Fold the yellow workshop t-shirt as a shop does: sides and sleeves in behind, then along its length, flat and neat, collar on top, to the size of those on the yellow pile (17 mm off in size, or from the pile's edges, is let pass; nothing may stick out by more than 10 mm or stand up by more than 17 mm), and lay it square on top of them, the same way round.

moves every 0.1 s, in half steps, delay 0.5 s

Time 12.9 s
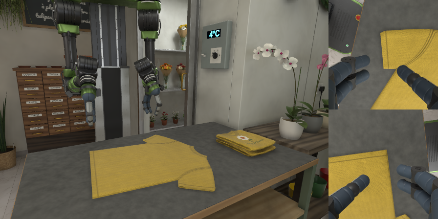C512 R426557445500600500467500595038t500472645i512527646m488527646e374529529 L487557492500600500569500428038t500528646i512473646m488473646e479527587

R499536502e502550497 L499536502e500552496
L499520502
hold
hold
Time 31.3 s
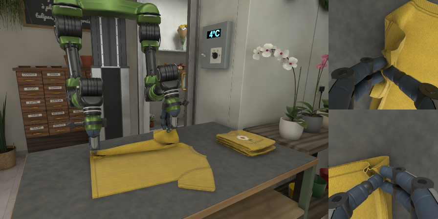C512 R435578427488594531468467589000t500491645i512504647m488502647e393539497 L506566453488595530547532418000t500508645i512496647m488495647e486537529

R496506516493500496500 L487518532493496496500
R495506513493500496500 L488518525493498496500
R494506510 L491518520495498497500
L494514515
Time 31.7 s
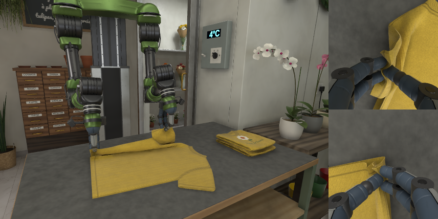C512 R434578430490596525468473591000t500491645i512504647m488502647e390541503 L503567459490596525549527417000t500509645i512496647m488495647e484541537

R497502505 L496510511
R498500503497500501500
hold
hold
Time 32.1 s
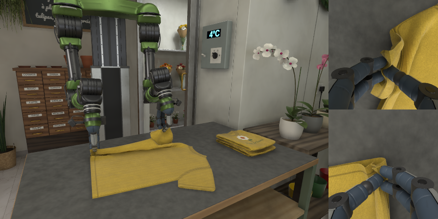C512 R433579432492597521467477592000t500491645i512504647m488502647e387543507 L501570464492597521551522417000t500509645i512496647m488495647e482543545

hold
L500498500
R500498500 L501498498
R502498497 L504496493
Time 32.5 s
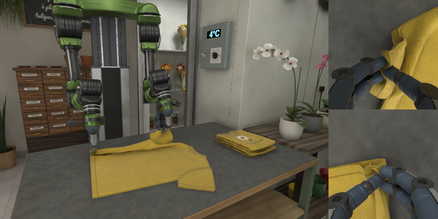C512 R433580433492598520467479592000t500491645i512504647m488502647e386543509 L501571465492598520552521417000t500509645i512496647m488495647e481544548

R504498493503500499500 L505496487501502503500
R503496490504500500500 L508496482
R505496487 L509496475503502502500
R506496485503500502500 L512498470503504502500
R507498483505500503500 L512498466505504503500
R508498482505500503500 L513502464505504503500
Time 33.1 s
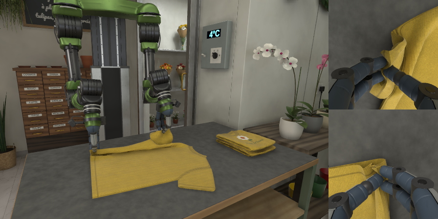C512 R433580433492598519467479592000t500491645i512504647m488502647e387543508 L501571465492598520552521417000t500509645i512496647m488495647e481544547

R506498481506500501500 L514504462505504503500
R506500481506500501500 L514508462505504503500
R506500481506500501500 L514508462505504503500
R507502483505500503500 L513512464504504505500
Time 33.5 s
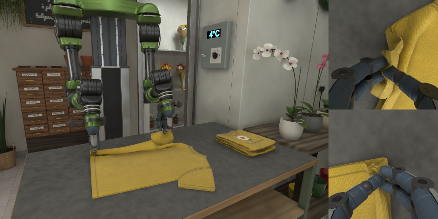C512 R433580431492597522467477592000t500491645i512504647m488502647e388543506 L502571461491597521550523417000t500509645i512496647m488495647e482543544

R507504483505500503500 L512514466504504505500
R507506483505500503500 L512516466504504505500
R507506483505500503500 L513518468505506503500
R507506483505500503500 L513520468505506503500
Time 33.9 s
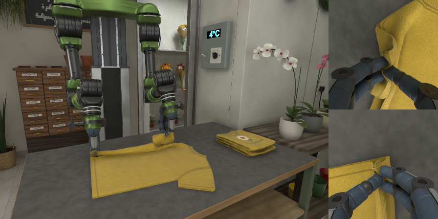C512 R435580428491596525468474591000t500491645i512504647m488502647e390541502 L504572455490596525548526416000t500509645i512496647m488495647e484541537

R506508485506500501500 L513524468
R506508485506500501500 L512526470505504503500
R505510487506500501500 L511526472505504503500
R504510489505500503500 L509526475
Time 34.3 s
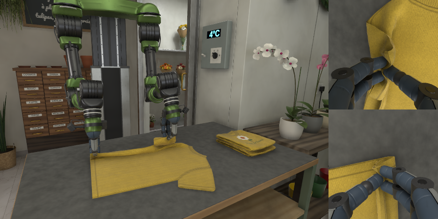C512 R436580425489595528468470590000t500491645i512504647m488502647e393539498 L507574450488595528545530416000t500509645i512496647m488495647e486538530

R503510490 L507524479503504504500
R501510494503500502500 L505522482
R500508496 L505516487503502504500
R500504496502500501500 L503512490502502501500
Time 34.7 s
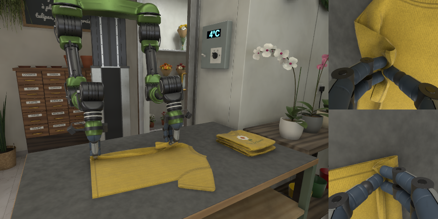C512 R437582422488594532469466589000t500491645i512504647m488502647e395537493 L509578444488594531542534416000t500509645i512496647m488495647e488535523

hold
L501504498
R499500502
L499500502
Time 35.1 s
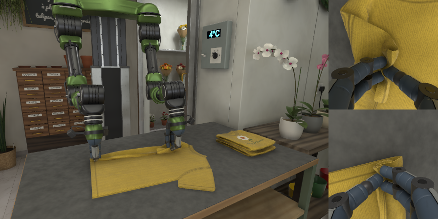C512 R438584420487593534469464588000t500491645i512504647m488502647e396536491 L510582441487593534540536416000t500508645i512496647m488495647e489533520

hold
hold
L500498500
L500498496
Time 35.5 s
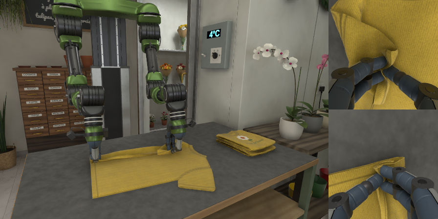C512 R438584420486593535469463588000t500491645i512504647m488502647e397536490 L511584439486593535539537416000t500508645i512496647m488495647e490532519

L502498492
L505496487
L505496482497502501500
L506498481
L506500481
L506498481497500498500
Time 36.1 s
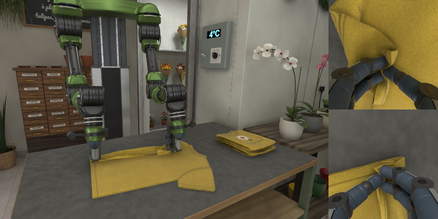C512 R438584420486593534469463588000t500491645i512504647m488502647e396536490 L511584439486593535539537416000t500508645i512496647m488495647e490532519

L506498481497500498500
L506500481
L505502482497502501500
L504502484
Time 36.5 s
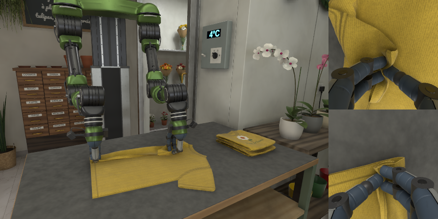C512 R438584420486593534469463588000t500491645i512504647m488502647e396536490 L512584436486593534539537415000t500508645i512496647m488495647e491530516

L502500488
L500500491498500499500
hold
hold
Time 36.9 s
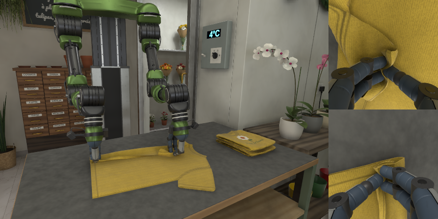C512 R438584420486593534469463588000t500491645i512504647m488502647e396536490 L513584433487594533539535415000t500508645i512496647m488495647e491528514

hold
hold
R500498500497500498500t500513493i500489494m500490495 L500498500497500498500t500488494i500509495m500510495
R501498498493500496500t500500498i500502498m500504499 L501498498490500497500t500500498i500497498m500497498
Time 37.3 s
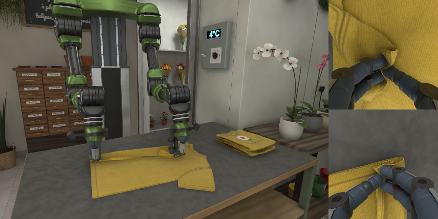C512 R438584420486593534469463588000t500491645i512504647m488502647e396536490 L513584431487594532538535414000t500508645i512496647m488495647e492527512

R502498497487500495500t500486500i500518499m500517500 L501498498487500495500t500514500i500482500m500483500
R502498497485500494500t500481501i500523500m500523500 L501498498487500495500t500520501i500478500m500479500
R502498497485500494500t500482501m500521500 L501498498487500495500t500519502i500481501m500480501
R502498497485500494500t500491500m500512500 L501498498487500495500t500509500i500490500m500490500
R502498497485500494500t500497500m500505500 L501498498487500495500t500503500
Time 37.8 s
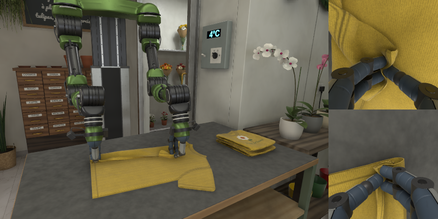C512 R438584419486593534469464588000t500491645i512504647m488503647e396536491 L514584430488594531538534414000t500508645i512496646m488495647e492527512

R503498495483500493500 L501498498487500495500i500499500
R502498497483500493500 L502498497485500494500
R500498496483500493500 L501498498485500494500
R500498496485500494500 L499498497485500494500t500499500
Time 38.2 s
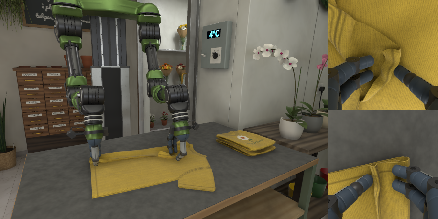C512 R438584419489595528468470590031t500475646i512523647m488522646e395537493 L514584429490596525539527412032t500526645i512477646m488476646e491529515

R500500496485500494500 L499498497487500495500
R502498497485500494500 L501500498487500495500
R502498497485500494500 L502498497487500495500
R502498497489500496500 L502496497
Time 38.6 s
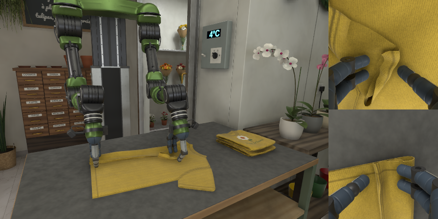C512 R439584418492598520467479592038t500472645i512527647m488527646e393539496 L514584428493598518540520410039t500529645i512473646m488473646e490531518

R503494495492500498500 L502494497
R503490490 L502490492497500498500
R506486485496500500500 L504486489497500498500
R509480480497500498500 L506482485495500497500
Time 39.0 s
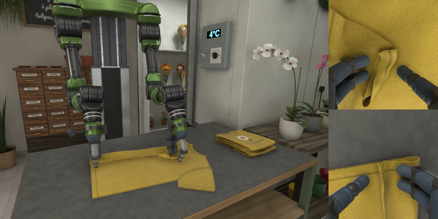C512 R439584416496599512467488593038t500472645i512527647m488527646e391540500 L514584428496599511540512409038t500528645i512473646m488473646e489534522

R510476478495500497500 L506478485
R508472477495500497500 L506472485494500499500
R508468477 L505468487
R508464477494500499500 L505464487494500499500
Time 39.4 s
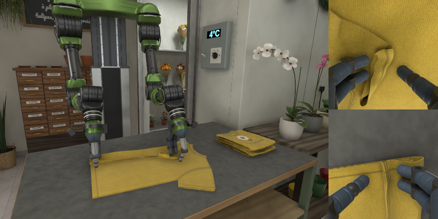C512 R440584415497600506467493594038t500472645i512527647m488527646e391541501 L515583426497600506540507409038t500528645i512473646m488473646e489534523

R508462477 L505462487
R507462479494500499500 L505460487495500497500
R508462482 L503462490
R505468487497500498500 L503468495497500498500
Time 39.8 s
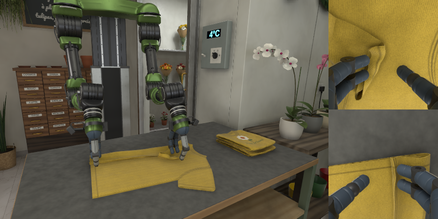C512 R441581412498600504466495594038t500472645i512527647m488527646e392540499 L516581424498600504540505409038t500528645i512473646m488473646e489534521

R503474490 L502476497
hold
L500492500
hold
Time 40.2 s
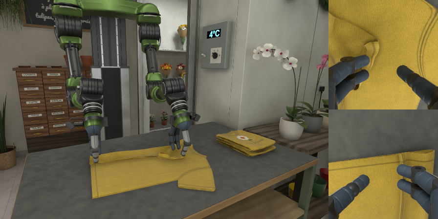C512 R442575408499600502466498594038t500472645i512527647m488527646e394539496 L517575422499600501541502409038t500528645i512473646m488473646e489533520

hold
hold
R500492500
R502484497
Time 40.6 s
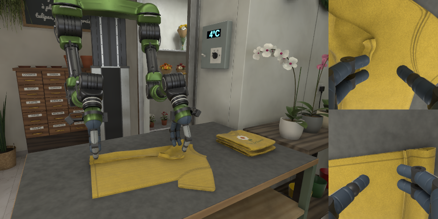C512 R443571406500600500466500594038t500472645i512527647m488527646e395538494 L517571420500600500541500409038t500528645i512473646m488473646e490532519

R504468489
R507452483
R509438475
R512430470
R513426464
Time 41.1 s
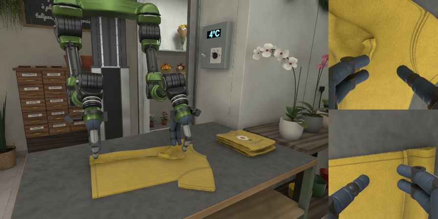C512 R443571405500600500466500594038t500472645i512527647m488527646e395538494 L517571420500600500541500409038t500528645i512473646m488473646e490532519

R515426460
R517428457
R518428455
R520430452
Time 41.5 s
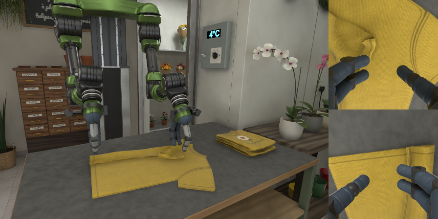C512 R445564402500600500466500594038t500472645i512527647m488527646e396536491 L517571420500600500541500409038t500528645i512473646m488473646e490532519

R519434449
R519442449
R516450454
R513462464
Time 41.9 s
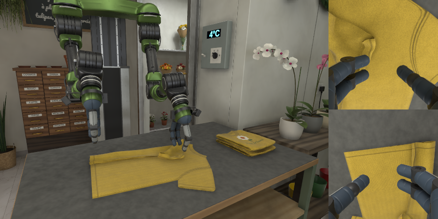C512 R447552396500600500466500594038t500472645i512527647m488527646e401531483 L517571420500600500541500409038t500528645i512473646m488473646e490532519

R509472475
R505484487
hold
R500496500
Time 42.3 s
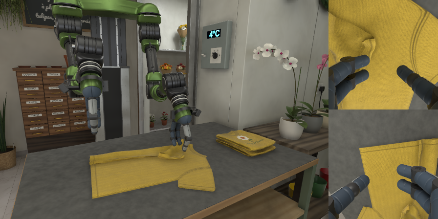C512 R451542387500600500466499594038t500472645i512527647m488527646e406521472 L517571420500600500541500409038t500528645i512473646m488473646e490532519

hold
hold
L500494500500498500500
L502486497500496500500
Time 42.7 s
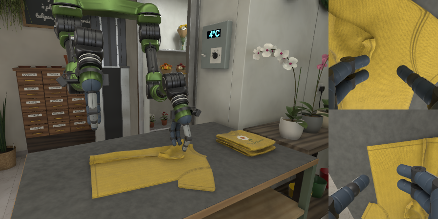C512 R452539384500600500466500594038t500472645i512527647m488527646e408518469 L517571420500600500541500409038t500528645i512473646m488473646e490532519

L505474491500490500500
L510462485500484500500
L514448478500478500500
L518438471500474500500
L522432464500470500500
L526432462500470500500
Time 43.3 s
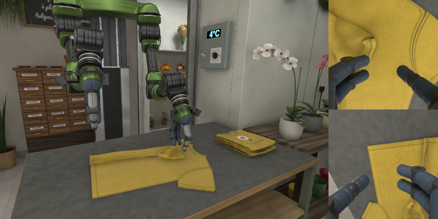C512 R452538383500600500466500594038t500472645i512527647m488527646e408518469 L518570420500600500541500409038t500528645i512473646m488473646e490532519

L528432458500468500500
L530434455498468499500
L532436451498468499500
L534438448500470500500
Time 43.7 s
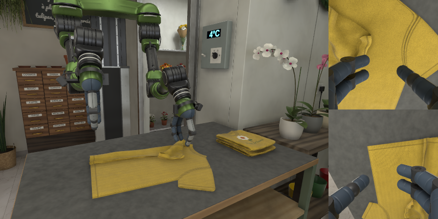C512 R452538383500600500466500594038t500472645i512527647m488527646e408518469 L520564417500600500550500413038t500528645i512473646m488473646e491529514

L535440444500470500500
L539444442501470498500
L537450445499472497500
L532456451498476499500
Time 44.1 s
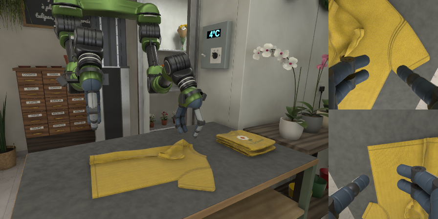C512 R452539383500600500466500594038t500472645i512527647m488527646e408518469 L524554410499600500564500423038t500528645i512473646m488473646e493521505

L522466464498482499500
L515476476500486500500
L509486489
hold
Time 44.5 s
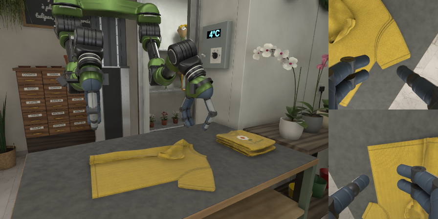C512 R452539383500600500466500594038t500472645i512527647m488527646e408518469 L530545402499600500576501435038t500528645i512473646m488473646e496510495

hold
hold
hold
hold
